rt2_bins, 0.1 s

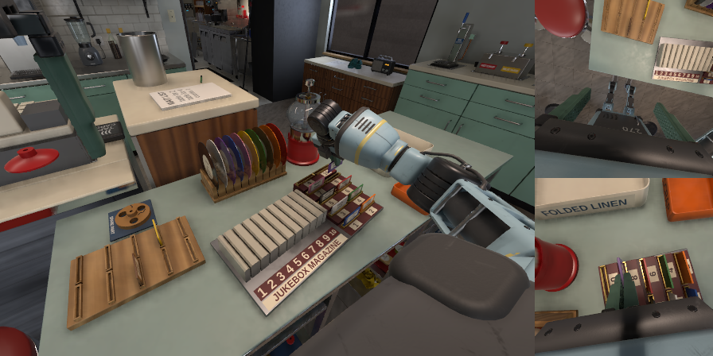R 564 -578 127, 6 -48 -87, -99 -14 1, 3. L 362 48 465, 0 0 -100, 0 -100 0, 110. Base. Head -32 38. Camera 149 -46 554, 67 -42 -62, -53 -85 0

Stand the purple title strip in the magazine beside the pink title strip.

0 128 128 122 129 128 128 255 128 128 128 128 128 128 0 128 128 128 128 128
